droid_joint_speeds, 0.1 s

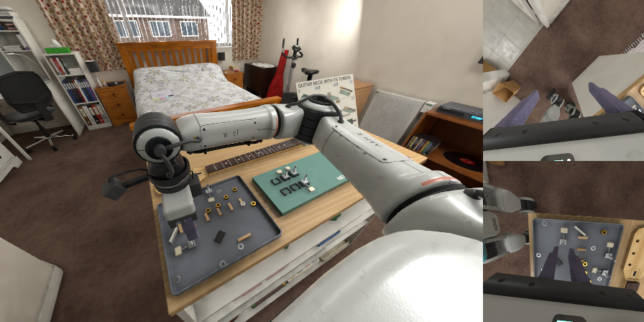R joints 90 25 -85 108 -88 95 2, 395 -61 78, 0 -1 -100, 99 -16 0, 26. L joints 121 59 -103 99 -72 102 -92, 440 322 202, 0 0 -100, 74 -68 0, 128. Torso joints 364. Base. Camera 143 -46 465, 66 -42 -62, -54 -84 0

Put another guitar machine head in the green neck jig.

[0.00, -0.09, -0.01, -0.03, -0.02, 0.00, -0.04, 0.80, 0.00, 0.01, 0.00, 0.00, 0.00, 0.00, -0.01, 0.00, 0.000, 0.000, 0.000, 0.00]
